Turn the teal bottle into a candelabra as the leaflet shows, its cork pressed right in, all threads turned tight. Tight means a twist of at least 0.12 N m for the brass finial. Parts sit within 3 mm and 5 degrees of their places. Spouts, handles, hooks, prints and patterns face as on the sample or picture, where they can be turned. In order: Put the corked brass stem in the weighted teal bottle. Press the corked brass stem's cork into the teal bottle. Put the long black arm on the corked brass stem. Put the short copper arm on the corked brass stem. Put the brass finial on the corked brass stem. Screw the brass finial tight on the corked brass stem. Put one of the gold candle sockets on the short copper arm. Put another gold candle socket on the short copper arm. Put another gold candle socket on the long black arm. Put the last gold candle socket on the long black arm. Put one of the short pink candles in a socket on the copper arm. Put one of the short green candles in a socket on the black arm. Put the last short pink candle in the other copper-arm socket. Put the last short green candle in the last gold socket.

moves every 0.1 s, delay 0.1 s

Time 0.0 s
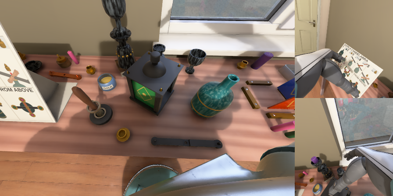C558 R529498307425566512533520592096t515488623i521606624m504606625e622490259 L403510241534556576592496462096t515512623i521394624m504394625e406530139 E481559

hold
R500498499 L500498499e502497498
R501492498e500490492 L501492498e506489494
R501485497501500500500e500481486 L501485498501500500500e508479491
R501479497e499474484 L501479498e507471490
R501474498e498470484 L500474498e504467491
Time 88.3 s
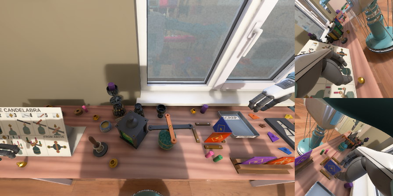C544 R626585317497600493400496494025t515527624i521566625m504567625e628550262 L352620279500600502406501465034t515478625i521429626m504429626e366539225 E500544

L497521499
L499510499
hold
hold
hold
hold
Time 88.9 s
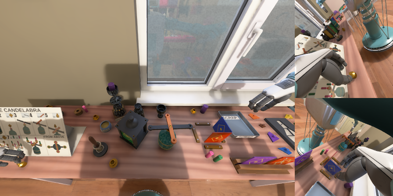C544 R626585317497600493400496494025t515527624i521566625m504567625e628550262 L350630277500600500405500467034t515478625i521429626m504429626e367545230 E500544

Rt500499500i500502500
Rt500489502i500514501m500506501
Rt497468500i500531498m499520501
Rt500449490i500548490m499545493
Rt500450483i500548482m500551486
Rt499466483i500533484m500543483
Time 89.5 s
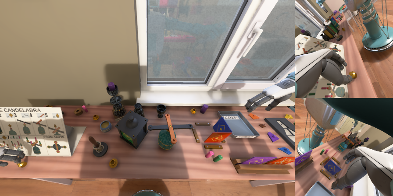C544 R626585317497600493400496494096t514490623i521604622m504597624e628550262 L350629278500600500405500467034t515478625i521429626m504429626e367545230 E500544

Rt500483488i500517488
Rt501493494i500507495m500510493
Rt502497496
Ri500501500 L500502500
L501509501
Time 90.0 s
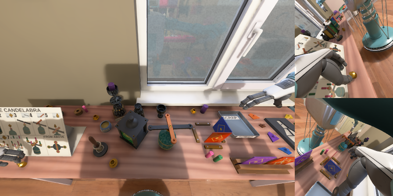C544 R626585317497600493400496494096t515464607i521630607m504630608e628550262 L350629278500600500405500467034t515478625i521429626m504429626e367545230 E500544

L501515501
L501519501
L500518500
L500516500
L500512500
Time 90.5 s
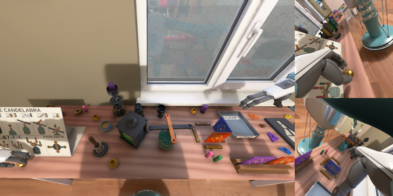C544 R626585317497600493400496494096t515464606i521630607m504630608e628550262 L350637278500600500405500467034t515478625i521429626m504429626e367550233 E500544

hold
L500502500
hold
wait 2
L499501500500501500500t500495500i500505500m500505500
Lt500494500i500506500m500506500
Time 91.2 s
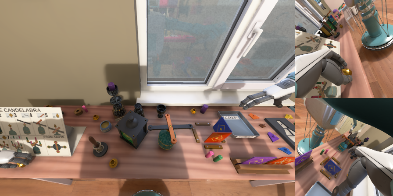C544 R626585317497600493400496494096t515464606i521630607m504630608e628550262 L350640278500600500405500468034t515477625i521429626m504429626e368552235 E500544

L500502500i500506500m500506500
L500502500t500495500i500506500m500506500
L500502500t500495500i500506500m500506500
Li500507500m500506500
L500501500t500501500i500502500m500506500
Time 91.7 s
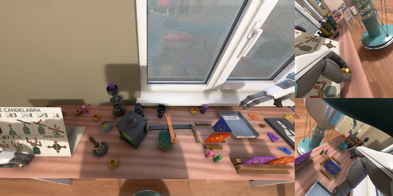C544 R626585317497600493400496494096t515464606i521630607m504630608e628550262 L350641278500600500405500468018t515470625i521437626m504438626e368553235 E500544

Lt500494498i500505498m500502498
Lt501487496i500507497m500503498
Lt501483495i499508497
L500499500m500504498
L500498500i499509497
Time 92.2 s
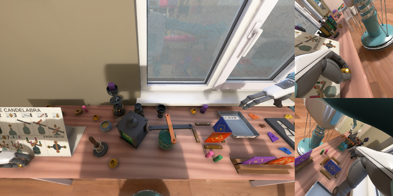C544 R626585317497600493400496494096t515464606i521630607m504630608e628550262 L350641278500600500405500468015t515470624i521439625m504439626e368553235 E500544

L500497500m500505498
L500496500i500510497
L500492500t502485496
L500488500
L500486500t502484495
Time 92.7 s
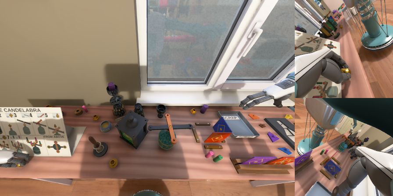C544 R626585317497600493400496494096t515464606i521630607m504630608e628550262 L350638278500600500405500468015t515469624i522439626m504439625e368552234 E500544

L500487500i499511496
L500492500
hold
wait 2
R500497500 L500497500
R500490499e499490499 L500491500e500493497
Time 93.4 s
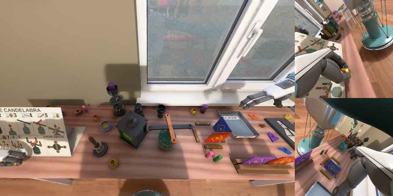C544 R626585317497600493400496494096t515464606i521630607m504630608e628550262 L350634278500600500405500468015t515469624i521439625m504439625e367548232 E500544

R500481499e498481499 L500482500501500500500e500487495
R500476499501500500500e497477500 L500476499e500483494
R500477500e496477501 L500477500e500484495
R500482501e496479501 L500482501e501487496
R500486500e496481501 L500486501e501490497
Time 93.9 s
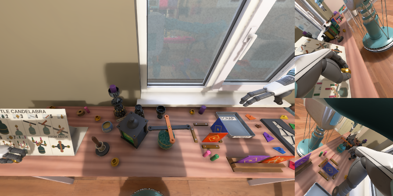C544 R626582320497600494400496494096t515464606i521630607m504630608e627548265 L350632281500600501405500468015t515469624i521439625m504439625e367548233 E500544

R500484500e495480501 L500483500e501489496
R500482500e494477502 L501481499e502489496
R500487501e494478503 L500486499e503494497
R500496501499500500500e496487502 L500495500499500500500e504502499
hold
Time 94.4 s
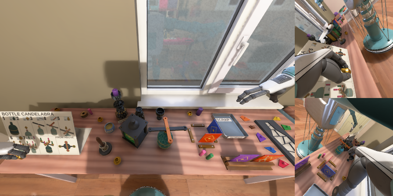C544 R626584324497600494400496494096t515464606i521630607m504630608e624547270 L350634285500600501405500468015t515469624i521439625m504439625e368554235 E500544

L500501501
hold
hold
hold
hold
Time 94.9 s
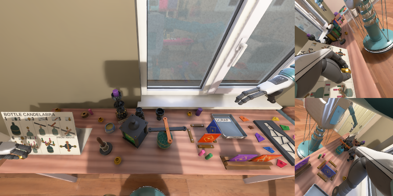C544 R626585325497600493400496494096t515464606i521630607m504630608e623547271 L350635285500600500405500468015t515469624i521439625m504439625e368556235 E500544

hold
Le500494502
hold
Le499494504
hold
hold
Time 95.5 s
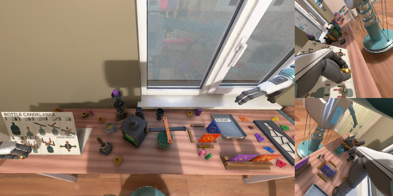C544 R626585325497600493400496494096t515464606i521630607m504630608e623547271 L350635285500600500405500468015t515469624i521439625m504439625e368554236 E500544

R492507495501499500500t500502502i500497502m500498502 L512497501500499500500
R483516490t500508507i500491507m500492507 L526493504
R475525484502498500500t500512510i500488510m500488510 L541489505500499500500
R468530481503497500500i500489509m500488509 L550487508500498500500
R464532479503497501500t500508506i500488509m500488509 L554486508e498476485
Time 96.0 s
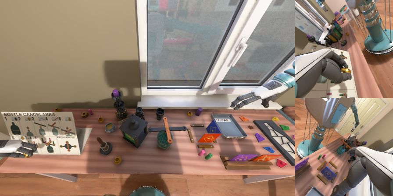C544 R620591321497600495400497492096t515470611i521623613m504624614e628551263 L359632286500600500406500467015t515469624i521439625m504439625e367546232 E500544

R462532478504498501500t500505503i500493504m500493505 L556486509500498499500e500483488
R462532478505498501500t500504502i500493504m500495503 L557485509501498499500e500488490
R462531479506499502500t500504502m500496502 L557485509500498499500
R461531479506499502500t500505503 L556485509500498499500
R461531480506500501500t500500501i500497501m500497501 L557486509500498499500
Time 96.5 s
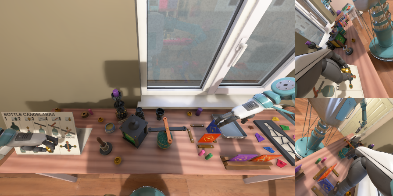C544 R601607311497600502401497488096t515480618i521611622m504612622e634553247 L388625291499600500407499463015t515469624i521439625m504439625e367537227 E500544

R460529480507500501500t500502500i500494502m500496501 L557486509
R460528480508500501500t500499499i500500499m501500500 L556486509500498499500
R460528480508501501500t500502501i500502499m500501500 L556486509500498499500
R459528481509502501500 L556485509500498499500
R457527482510503501500 L556485509500498499500
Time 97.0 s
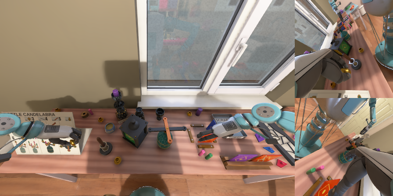C544 R580622301496599515401498488096t515482620i521608622m504609624e636553240 L418618295500600500408500461015t515469624i521439625m504439625e366540230 E500544

R456526482511503501500 L556486509500497500500
R458523485511504501500 L552487508500497500500
R461521487511504501500 L549487508
R463518489512504501500 L546488508500498499500e514527534
R464516491512505501500e489535495 L544489507500498499500e517524536
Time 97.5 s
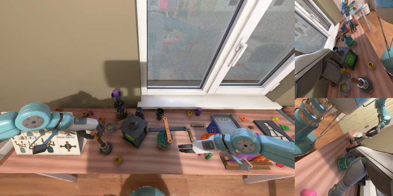C544 R558635293497594533400499494096t515484621i521610622m504610623e634561240 L445611300500600500409500458015t515469624i521439625m504439625e370556244 E500544

R464515493513506500500e484547486 L544489507500498499500
R465515495514508499500e477554478 L549489507500498499500
R466514498515510499500 L554488508
R468512501516510498500 L556489509500498500500
R471510502516510498500 L557491509500498500500
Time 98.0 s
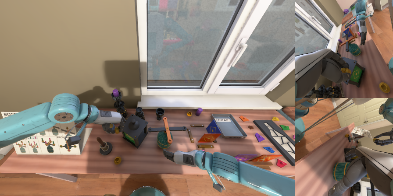C544 R539643290502584554400499506096t515484621i521610622m504610623e624585233 L471605304501600500411501455015t515469624i521439625m504439625e383569265 E500544

R475507504515511497500 L557492509501498500500
R478506506515511497500 L558494508501498499500
R480504508514511496500 L558496509500498499500
R482503508514511496500 L558498509500498499500
R485501509514511495500 L557499509500498500500
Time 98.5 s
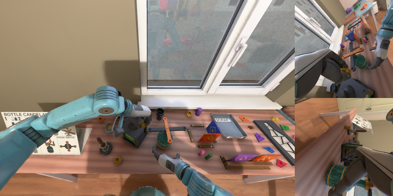C544 R527646293518567572403499525096t515484621i521610622m504610623e602605216 L500601309501600500413501451015t515469624i521439625m504439625e411576286 E500544

R487501509513511495500 L556501508501498500500e553496518
R489500510512511495500 L549511507501498499500e543496511
R492499509510510495500 L539522506501498499500e533503503
R494499507508507496500 L522525504
R496499505506505497500 L508523502
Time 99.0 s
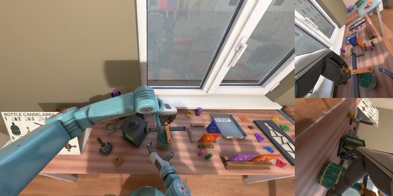C544 R521646298538548579410500544096t515484621i521610622m504610623e579612205 L527605313501600500415501448015t515469624i521439625m504439625e436576293 E500544

L500514501
hold
hold
hold
R500500501
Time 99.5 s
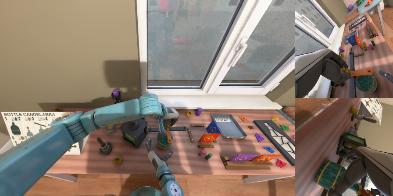C544 R520646300543543579412500548096t515484621i521610622m504610623e574613203 L529612313501600501415501448015t515469624i521439625m504439625e437579292 E500544

hold
hold
hold
R503501506 L501502500497500503500
R507502512 L502503501495500505500
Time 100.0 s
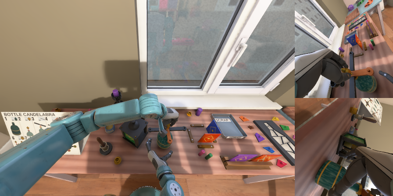C544 R520646300543543579412500548096t515484621i521610622m504610623e575613204 L529612313501600500415501448015t515469624i521439625m504439625e437579292 E500544

R509503516 L503504501495500506500
R509503517 L502504501495500505500
R509502518 L501505500
R509502517 L500506501
R508502515 L500507500
